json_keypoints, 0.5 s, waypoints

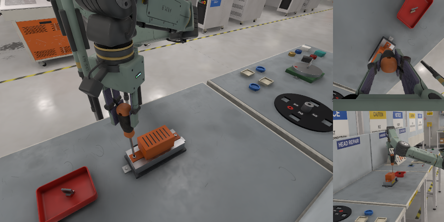R 716 -173 216, 0 0 -100, -84 -54 0, 31. Base. Camera 1000 -266 499, -60 44 -67, 56 83 4
{"arm": {"points": [715.5, -172.8, 336.3, 737.0, -159.4, 216.3, 694.1, -187.1, 216.4]}, "base": [0.0, 0.0, 0.000]}

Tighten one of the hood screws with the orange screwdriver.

{"arm": {"points": [712.8, -169.0, 333.2, 720.6, -174.7, 213.2, 704.4, -163.0, 213.2]}, "base": [0.1, 0.0, 0.000]}
